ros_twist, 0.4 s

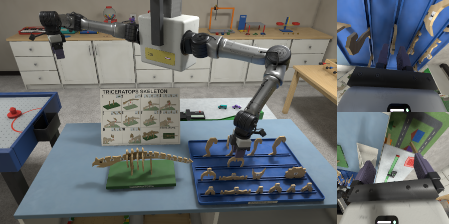R 463 -388 420, 0 0 -100, -40 -91 0, 94. L 299 588 102, -1 0 -100, 80 60 -1, 24. Base. Camera 1126 765 813, -70 -47 -53, -56 83 0

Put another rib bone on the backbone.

right_twist: {linear: {x: 0.000, y: 0.000, z: 0.000}, angular: {x: 0.00, y: 0.00, z: 0.00}}
right_gripper: {position: 0.094}
left_twist: {linear: {x: 0.000, y: -0.002, z: -0.022}, angular: {x: 0.00, y: 0.00, z: 0.00}}
left_gripper: {position: 0.025}
cmd_vel: {linear: {x: 0.000, y: 0.000}, angular: {z: 0.000}}
